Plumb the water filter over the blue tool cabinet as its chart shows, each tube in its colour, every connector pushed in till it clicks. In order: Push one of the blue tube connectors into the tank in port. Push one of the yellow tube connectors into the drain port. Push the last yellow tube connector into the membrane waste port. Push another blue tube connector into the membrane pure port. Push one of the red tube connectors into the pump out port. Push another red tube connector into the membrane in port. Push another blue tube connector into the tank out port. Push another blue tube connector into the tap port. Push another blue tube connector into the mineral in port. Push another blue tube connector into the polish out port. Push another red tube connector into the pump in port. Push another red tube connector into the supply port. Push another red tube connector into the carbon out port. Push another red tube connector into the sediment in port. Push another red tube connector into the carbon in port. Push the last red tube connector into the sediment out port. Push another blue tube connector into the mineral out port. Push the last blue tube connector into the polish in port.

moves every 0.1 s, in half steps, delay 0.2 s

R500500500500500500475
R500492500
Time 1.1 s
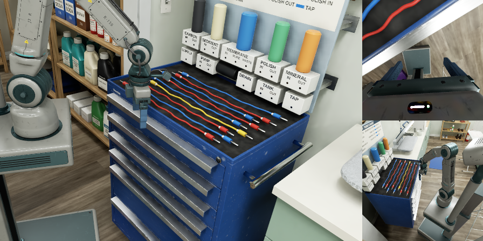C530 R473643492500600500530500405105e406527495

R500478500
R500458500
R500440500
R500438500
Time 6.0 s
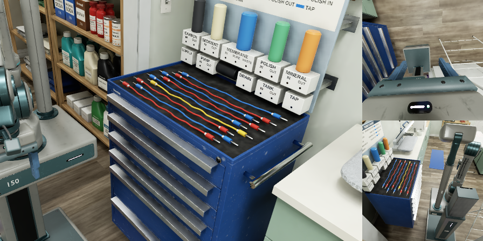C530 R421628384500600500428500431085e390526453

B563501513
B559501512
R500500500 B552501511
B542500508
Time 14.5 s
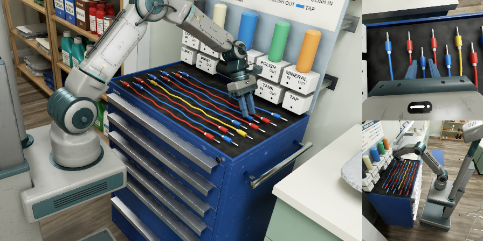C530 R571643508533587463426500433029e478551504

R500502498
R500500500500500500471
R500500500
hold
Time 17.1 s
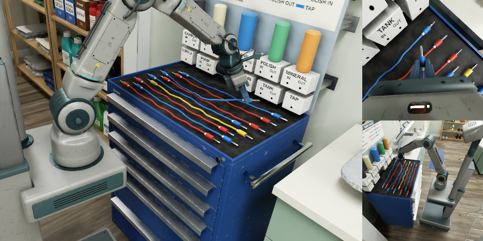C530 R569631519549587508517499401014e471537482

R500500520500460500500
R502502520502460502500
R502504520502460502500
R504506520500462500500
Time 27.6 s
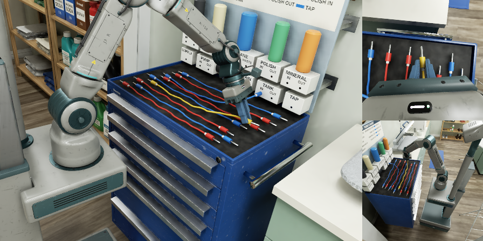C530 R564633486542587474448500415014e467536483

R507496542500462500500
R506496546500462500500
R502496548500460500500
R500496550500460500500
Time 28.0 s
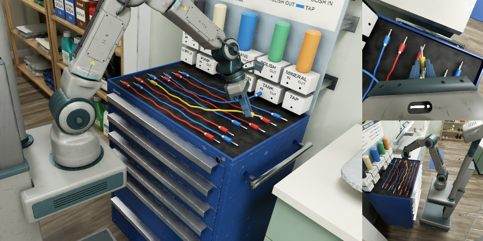C530 R566631495547587487474500404014e466535480

R498496554502460502500
R496496556500460502500
R493496561500460500500
R489496565500460500500
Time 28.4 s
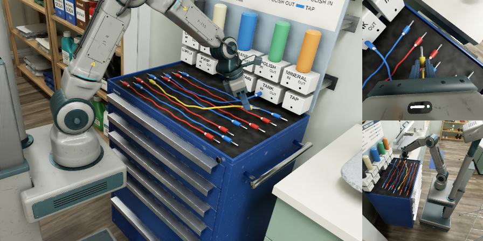C530 R566631506548587501503500400014e467535477

R485496567500462500500
R483496569500462502500
R480498576502460502500
R478500578502460500500
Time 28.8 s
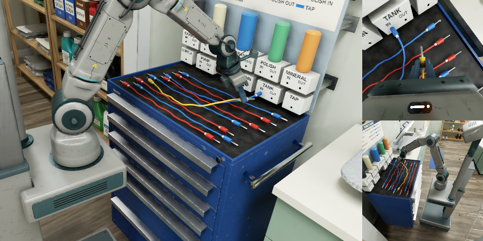C530 R564630521545588516534500406014e469535476

R476508582500462500500
R476516582500464500500
R486522575500470500500
R497524560500478500500
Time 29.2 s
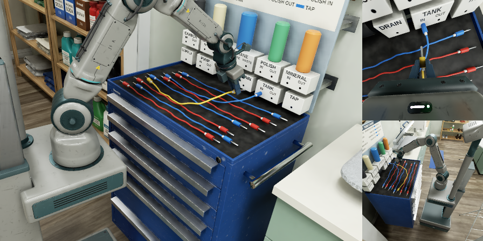C530 R559631536540588527556500417014e474538476

R505518542500486500500
R508510525
R507502510
hold
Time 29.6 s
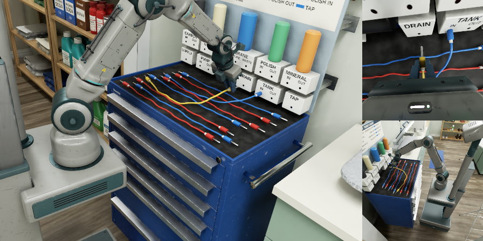C530 R560635548536588532568500426014e479542479

hold
hold
hold
hold
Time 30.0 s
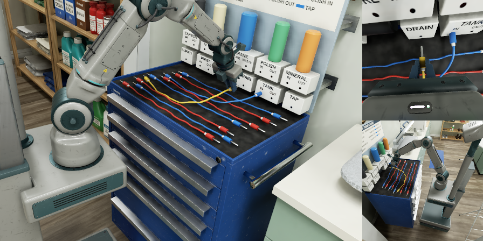C530 R560635548536588532567500426014e480542479

R513498509502500502500
R524500520
R524504522502500500500
R517506519
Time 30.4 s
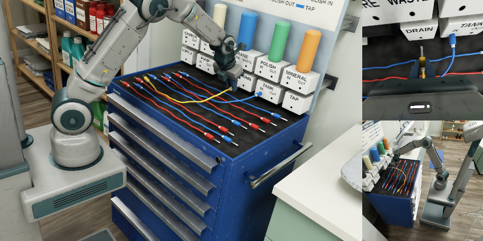C530 R562635550535588533567501426014e482543480

R515506515
R517506515
R522502520
R530496528
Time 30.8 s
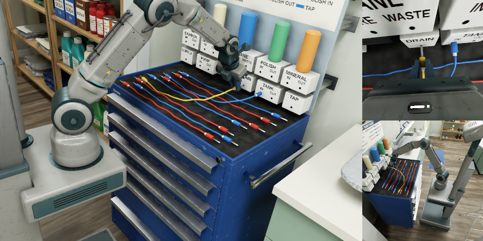C530 R566636554535587533568501426014e485546483

R535500531
R532500528
R530500526e519522509
R522500520
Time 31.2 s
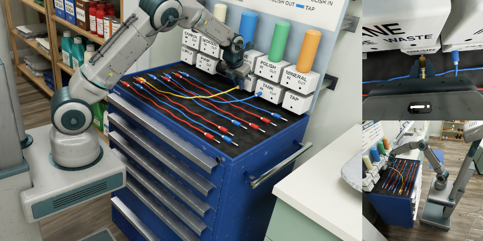C530 R570636557533589532568501426015e489551486

R509498507
R502498504
hold
hold
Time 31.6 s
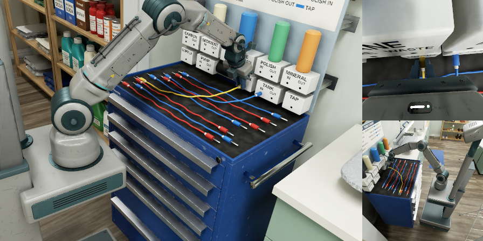C530 R571636558534588532567501426014e489551486

R502498504
hold
R502498504502500498515
R502498502
R500498498
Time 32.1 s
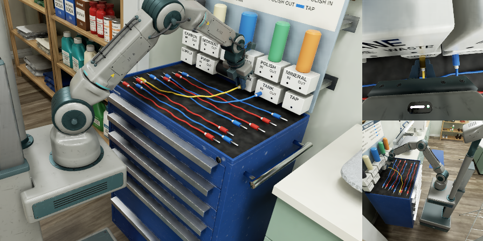C530 R571636559535588533567501426029e489551486

R495490492
R489480491
R479466488500496500500
R467460485500492500500
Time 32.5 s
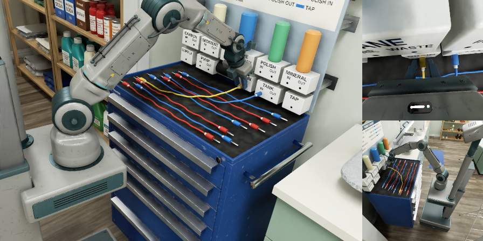C530 R570633557535587533568501426029e488550485

R449466490500484500500
R434482499500474500500
R424494506500466500500
R420502508500462500500
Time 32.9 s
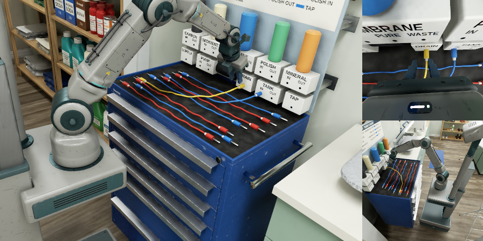C530 R560628556532587537575500434029e482543479

R417504510500462500500
R417504512500462502500
R417504514500460502500
R417504512500460502500
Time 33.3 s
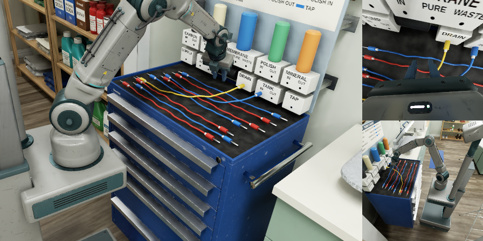C530 R541628558519587545592500460029e478540472

R417504512500460500500
R417504514502460500500
R419506514502460502500
R419506514500460502500
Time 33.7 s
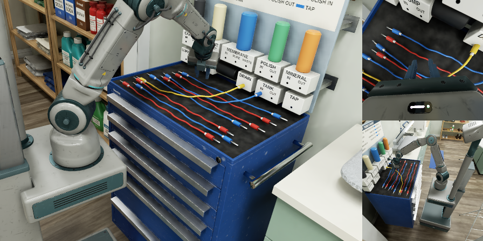C530 R523629561506587549599500488029e477539467

R417504514500460500500
R417504514500462500500
R417504514500462502500e515508493
R419504516500460502500
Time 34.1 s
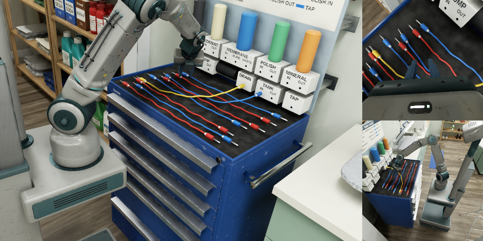C530 R506630564491587549599500517029e478539465

R419504516500460500500
R417506516500460500500
R415504517500460500500
R419504516500462502500
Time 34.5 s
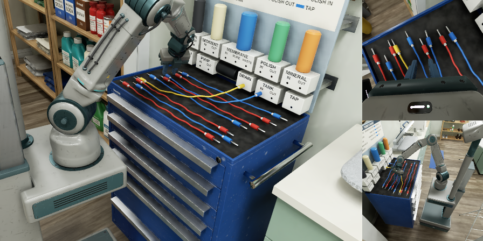C530 R489631568478587544590500544029e481541466

R421504518500462502500
R427504516500466500500
R445502512502474500500
R462502507500484500500
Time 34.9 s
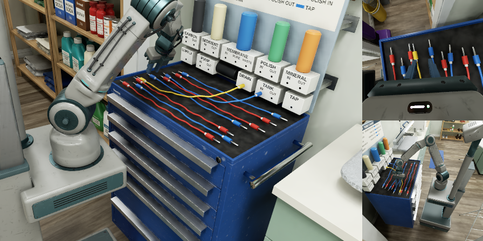C530 R473632572467587537575501566029e484544470

R482500503500492502500
hold
hold
R502500498500500500500
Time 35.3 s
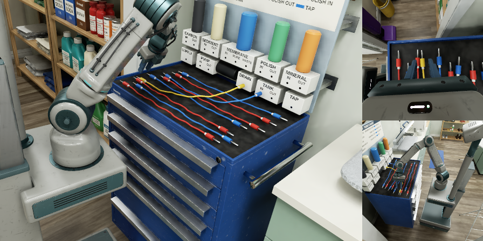C530 R469632572464587535572501570029e485545472

R502502498500500500485
R507510491
R515520485
R520530478502500498500
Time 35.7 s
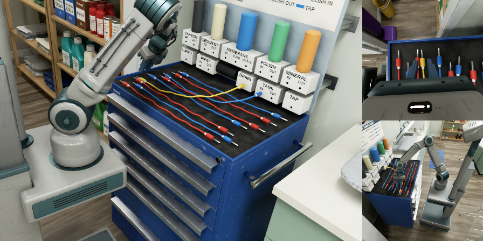C530 R471634571464587535572501570014e486545471

R520536478
R515536485
R508532495
R509522507
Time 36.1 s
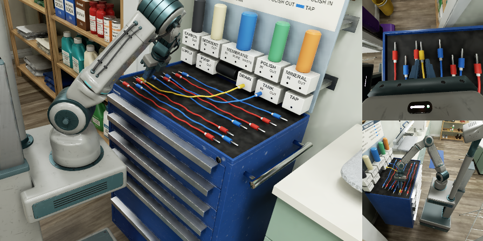C530 R474640568465587536572500570014e489547469

R513512513
R515506515
R511500513
R507490508
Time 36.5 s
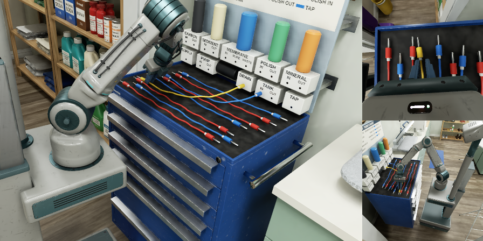C530 R476643570465587536571500570014e492550472

R500480504500500500515
R489470509
R479468518
R476476522
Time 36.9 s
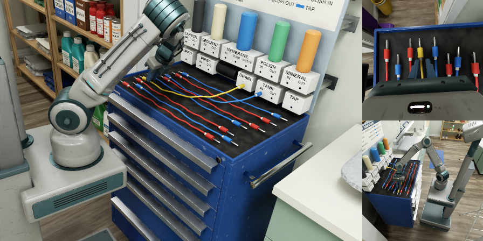C530 R476639572465587536571500570029e490549472

R479486518
R489492509
R496496502
hold
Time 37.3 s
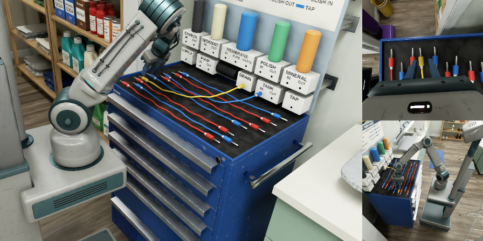C530 R472636575465587536571500570029e488547475

hold
R498514500500498500495
R496524498500496500500
R496526498
R498520500500498500500
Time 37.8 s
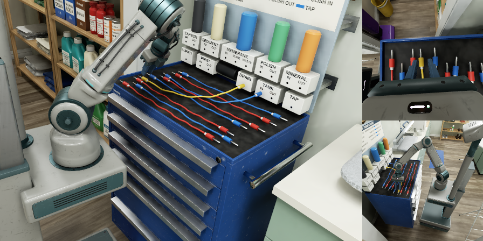C530 R472638575465587536571500571024e489548476

R500512502
R504506502
R502512500
R500520500
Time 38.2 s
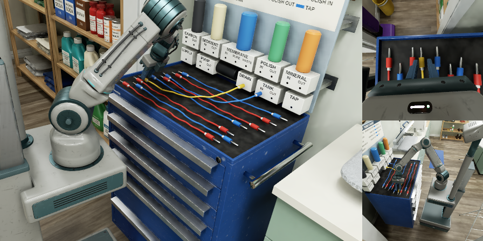C530 R472641575464587535570500572024e490550477

R500518500
hold
R500502500500500500476
hold
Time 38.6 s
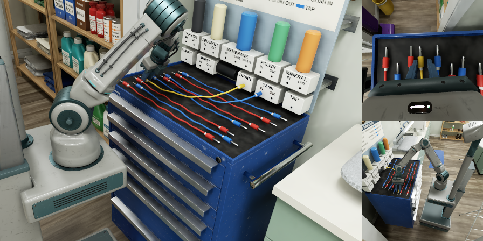C530 R472644575464587535570500572024e491551478

hold
hold
hold
hold
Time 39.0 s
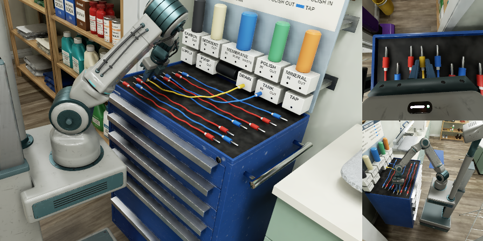C530 R472644575464587535570500572014e491551478

R502494500
R504482500500502500500
R512464495500508500500
R521448490500516500500
R535438485500528500500
R545436480500536500500
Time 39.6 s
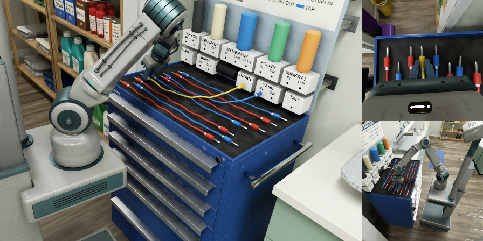C530 R474637574466587537574500567014e488547474

R550436478500538500500
R552440478500538500500
R558452477500540500500
R564464477500540500500
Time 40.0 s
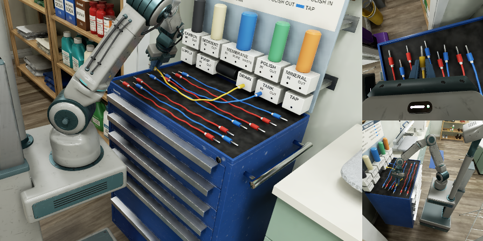C530 R484624570478587545589500545014e477538466

R572478474500540500500
R578488474498540500500
R580494472498540500500
R580492472500540500500
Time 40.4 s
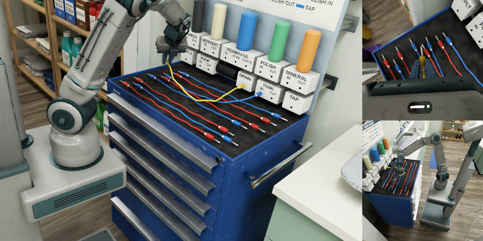C530 R497619565489587549598500521014e469534462

R580492472500542500500
R578492474500542498500
R578494476500540498500
R578494474500540500500
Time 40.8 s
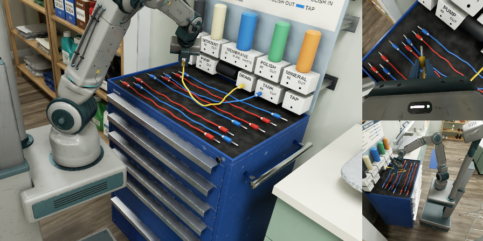C530 R514617559504587550600501491014e466533463

R580494474498540500500
R580492474498540498500
R578492476500540498500
R578492476500540500500
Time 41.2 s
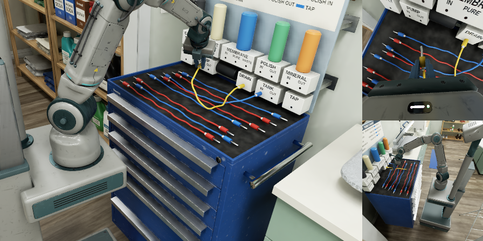C530 R530616554518587546593500463014e466533465

R580494476500540500500
R579494480500540500500
R569496489500532500500
R560498497498524498500
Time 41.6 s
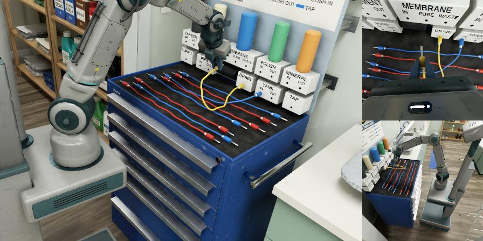C530 R549614548532587538576501435014e469535470

R542502505498514498500
R525502510
hold
hold
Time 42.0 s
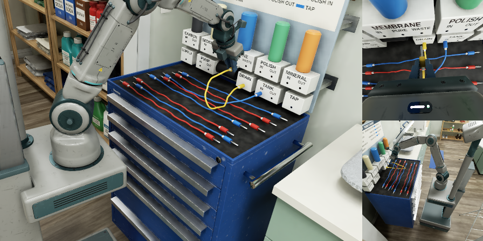C530 R558614549536587533568500427014e474538474

hold
hold
hold
R513500511502502500500
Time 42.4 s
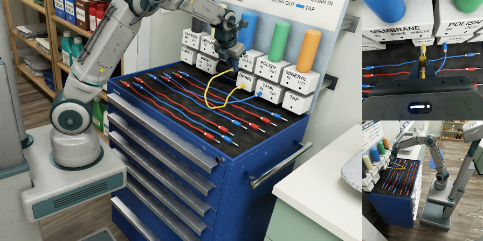C530 R559614549536587533568500427014e474538474

R526500522
R528504524
R519506519
R513506515
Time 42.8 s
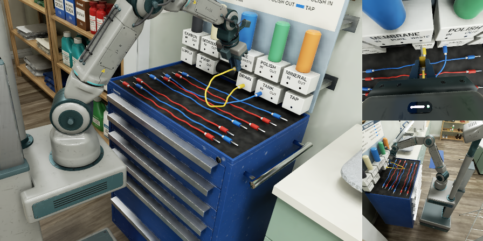C530 R563615553536587533567500426014e478540476

R515506515
R524504520
R530500526
R532500530e531528518
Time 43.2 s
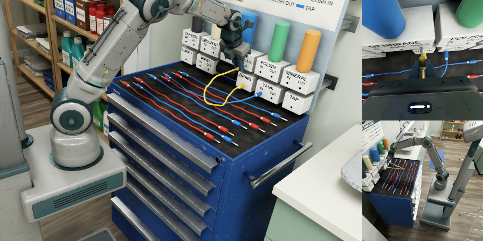C530 R567616556536587533567500426014e482543479

R532500530
R528500524
hold
R511500511
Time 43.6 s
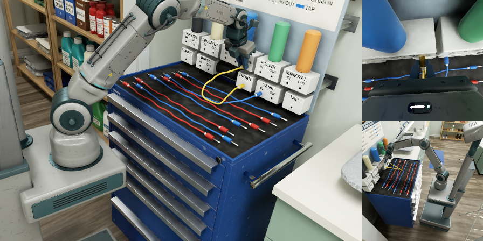C530 R570615559535588532567500426014e487548482

R507500508
R504500506
hold
hold
